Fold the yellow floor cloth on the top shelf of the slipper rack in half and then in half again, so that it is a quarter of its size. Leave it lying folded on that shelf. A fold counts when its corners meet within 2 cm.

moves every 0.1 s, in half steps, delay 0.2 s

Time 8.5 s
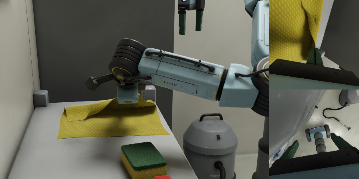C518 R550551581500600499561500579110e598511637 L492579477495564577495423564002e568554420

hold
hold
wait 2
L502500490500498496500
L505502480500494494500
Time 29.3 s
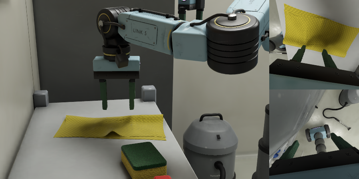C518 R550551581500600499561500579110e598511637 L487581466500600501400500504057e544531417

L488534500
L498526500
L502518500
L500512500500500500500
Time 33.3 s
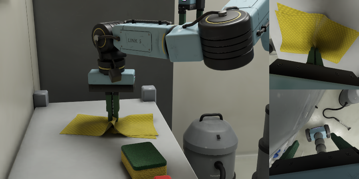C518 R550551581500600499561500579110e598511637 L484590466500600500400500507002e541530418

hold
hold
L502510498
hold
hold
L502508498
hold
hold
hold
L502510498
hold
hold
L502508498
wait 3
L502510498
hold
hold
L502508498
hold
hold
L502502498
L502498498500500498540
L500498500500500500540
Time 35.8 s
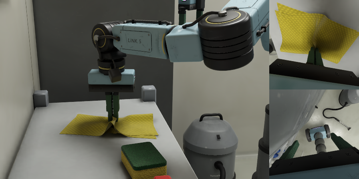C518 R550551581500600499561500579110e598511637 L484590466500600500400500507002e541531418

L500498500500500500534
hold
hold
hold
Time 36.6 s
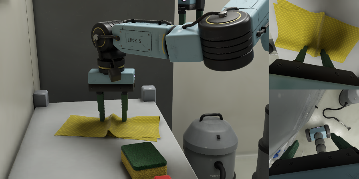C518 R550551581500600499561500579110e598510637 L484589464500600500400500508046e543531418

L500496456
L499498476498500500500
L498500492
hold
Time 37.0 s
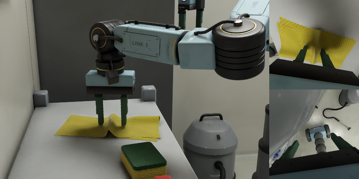C518 R550551581500600499561500579110e598511637 L484588456501600500401500510046e547534416

hold
L498504500
L496506500500502502478
hold
hold
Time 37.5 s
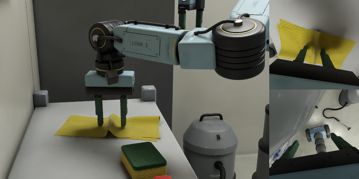C518 R550551581500600499561500579110e598511637 L484589455500600500401501511046e547534416

hold
L500500500500500500476
hold
hold
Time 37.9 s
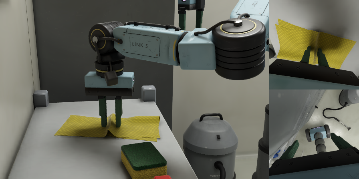C518 R550551581500600499561500579110e598511637 L483589455500600500401500511017e547534416

hold
hold
hold
L500498500
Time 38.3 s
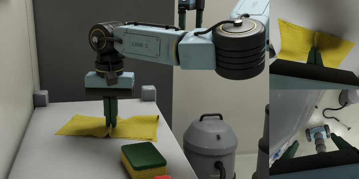C518 R550551581500600499561500579110e598511637 L483589455500600500401500511002e547534416

L500486500
L500474500
L500462500
L500458502
L500472502
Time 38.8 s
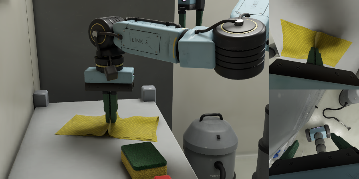C518 R550551581500600499561500579110e598511637 L483584455500600500401500511002e547534416

L500490500
hold
hold
L500500500500500500528
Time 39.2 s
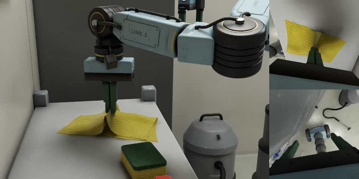C518 R550551581500600499561500579110e598511637 L483580455500600500401500511002e547533416

hold
L500502498500500500540
L498514492
L497524486
L497528484
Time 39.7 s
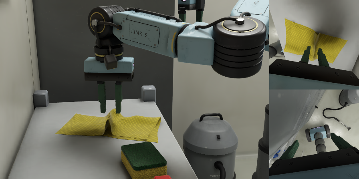C518 R550551581500600499561500579110e598511637 L483580455500600500401500511033e547533416

L499528486
L500522492
L500514498
L500508500
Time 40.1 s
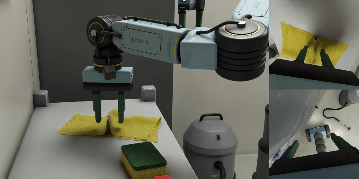C518 R550551581500600499561500579110e598511637 L483586452500600500401500511044e548535416

L500504500
L500504500
L500504500502502500540
L500504500502500500540
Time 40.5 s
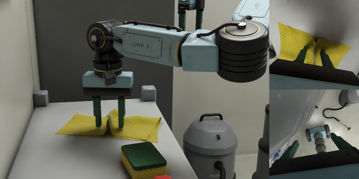C518 R550551581500600499561500579110e598511637 L483588452500600500401500511044e548535416

L500502500500500500540
L500502500498500500538
L500504500
L500504500
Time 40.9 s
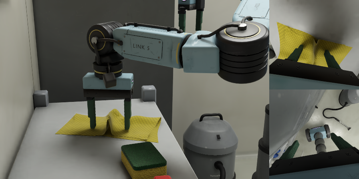C518 R550551581500600499561500579110e598511637 L483589452500600500401500512080e549536416

L500504500
L500504500
L500504500
hold
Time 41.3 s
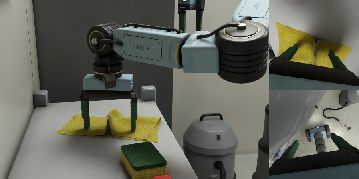C518 R550551581500600499561500579110e598511637 L483589452500600500401500512104e549536416

hold
L500488502502500500497
L500474508502500498490
L501466520500500498486
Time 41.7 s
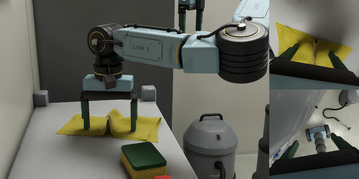C518 R550551581500600499561500579110e598511637 L483589452500600500401500512100e549536416

L503464532500500500473
L504472542
L504480546500500500485
L503490538
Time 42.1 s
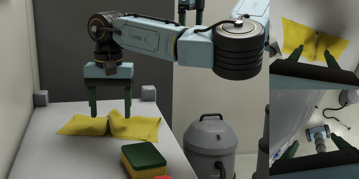C518 R550551581500600499561500579110e598511637 L483582459500600501401500512066e545534417

L503496526
L502498512
hold
L500500500
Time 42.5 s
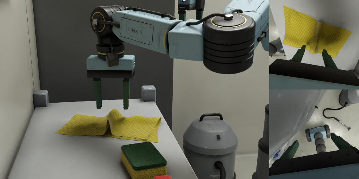C518 R550551581500600499561500579110e598511637 L484580465500600500401500512057e542532418

hold
L502498498500502500497
L514492491500504500500
L531486481500506500488
L543486466500510500500e549524484
L548492450500514500484
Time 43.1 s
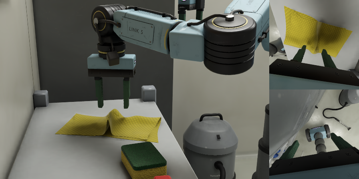C518 R550551581500600499561500579110e598511637 L486579463500600501401500514048e546534417

L546504442500514500500
L540516441500514500487
L532534443500512498500
L522546453498508498500
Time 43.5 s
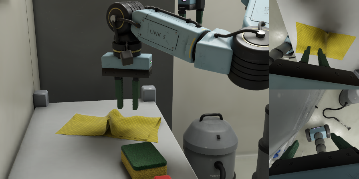C518 R550551581500600499561500579110e598511637 L495578454500600501402499522026e557539414

L513542468498506500500
L505530486
L502518494
hold
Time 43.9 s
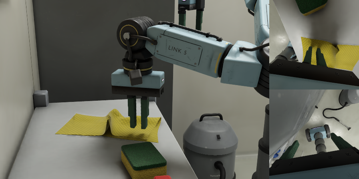C518 R550551581500600499561500579110e598511637 L500587443500600500404500529015e568544413

hold
hold
L500502502
L500506502
L500506500
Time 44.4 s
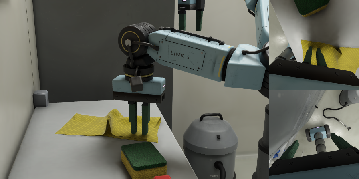C518 R550551581500600499561500579110e598511637 L501589443500600500404500529015e569544413

L500506498
L500506500
L500504500
L500504500500500500497
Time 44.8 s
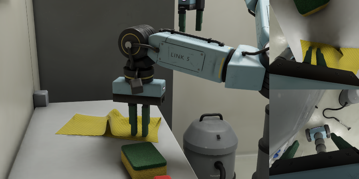C518 R550551581500600499561500579110e598511637 L501590443500600500404500529015e569544413

hold
L502504498500496500500
L508504496500490500500
L514504495500486498500
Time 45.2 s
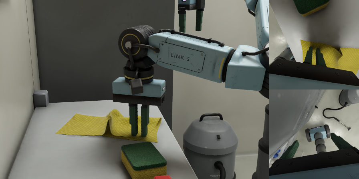C518 R550551581500600499561500579110e598511637 L501590443500600500404500528012e569544413

L516504491500484498500
L518504491500482500500
L518504491500482500500
L514504493500484498500
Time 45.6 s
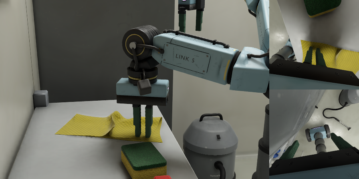C518 R550551581500600499561500579110e598511637 L503590442500600500402500519012e571545414

L508506494500490498500
L506506498500494500500
L504504498
hold
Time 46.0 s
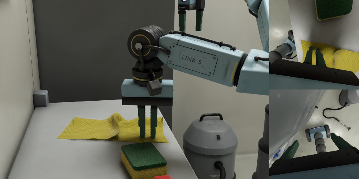C518 R550551581500600499561500579110e598511637 L506590441500600500400500509012e575547414

hold
hold
L500484500500500498500
L498462500500500498508
L484444505500498500500
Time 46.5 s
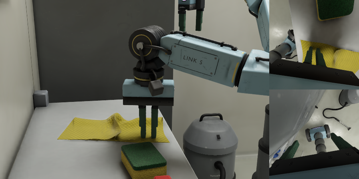C518 R550551581500600499561500579110e598511637 L506590441500600500400500508012e574547414

L466438511498496500520
L441454514500494498500
L423478515500494498524e420464505
L423502513500496500500e430464507
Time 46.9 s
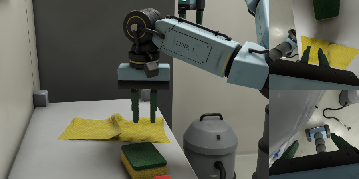C518 R550551581500600499561500579110e598511637 L501578442500600500400500507040e564543414

L436522510500496502500
L462540507
L484552503
L496548500
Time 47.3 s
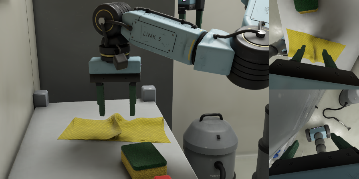C518 R550551581500600499561500579110e598510637 L485579445501600500400501503058e552538416

L500534500
L500518500
hold
L500502500
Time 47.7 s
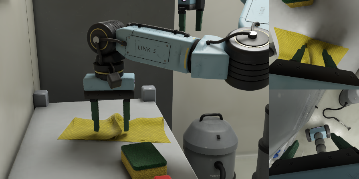C518 R550551581500600499561500579110e598510637 L484588445501600500400501503058e553539416

hold
hold
L500506500
L500512500
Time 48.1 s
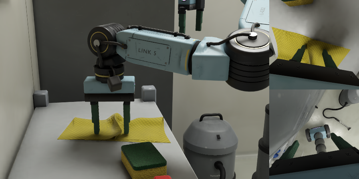C518 R550551581500600499561500579110e598510637 L484589445500600500400500503058e553539416

L500512500
L502510500
hold
hold
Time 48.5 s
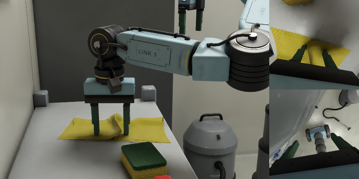C518 R550551581500600499561500579110e598510637 L484590445500600500400500503058e553540416

L502508500
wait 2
L500508500500500498510
hold
L502506498500500498517
L502506498
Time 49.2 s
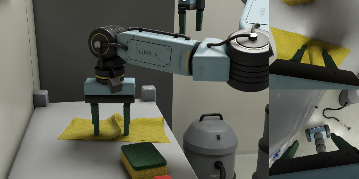C518 R550551581500600499561500579110e598510637 L484590445500600500400500503065e553540416

hold
hold
L500508500500500498514
hold
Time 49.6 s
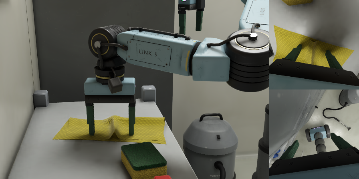C518 R550551581500600499561500579110e598510637 L484590445500600500400500503082e553540416

L500506498
hold
L502506498502500498514
hold
L502508500500500498500
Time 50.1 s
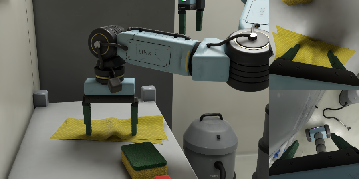C518 R550551581500600499561500579110e598510637 L484590445500600500400500503102e553540416

hold
hold
hold
hold
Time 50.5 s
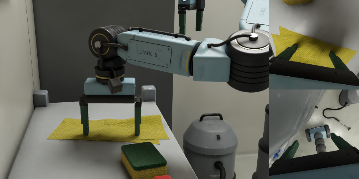C518 R550551581500600499561500579110e598510637 L484590445500600500400500503109e553540416

L504494498500492498500
L510484496500482498500
L518478495500472498500
L524478495500468498486
L526484493500466498500
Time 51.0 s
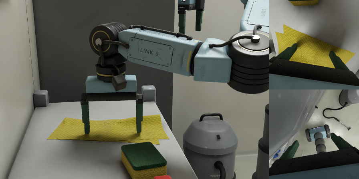C518 R550551581500600499561500579110e598510637 L486587444501600500400501490109e555541416

L526490493500464500476
L528496493500464500500e526502491
L528496493500466498486e526490487
L530498493500466498500e526498491
